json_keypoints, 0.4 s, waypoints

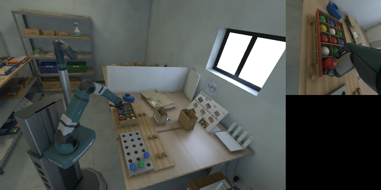R 198 515 865, 9 -20 -98, 9 98 -19, 25, tips 15 19 124, 15 73 125, 6 45 63. Base. Camera 692 -426 1761, -27 82 -51, 93 37 10
{"arm": {"points": [187.1, 538.8, 982.2, 195.6, 493.0, 869.4, 199.4, 536.9, 860.8], "thumb": [15.0, 19.0, 124.4], "index": [15.2, 73.0, 125.2], "middle": [6.5, 44.8, 62.9]}, "base": [0.0, 0.0, 0.000]}

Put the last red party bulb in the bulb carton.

{"arm": {"points": [187.3, 539.2, 965.7, 196.2, 500.5, 851.5, 198.8, 530.1, 845.7], "thumb": [16.0, 27.3, 123.2], "index": [15.8, 65.8, 124.7], "middle": [6.5, 44.9, 62.9]}, "base": [-0.1, 0.0, 0.000]}
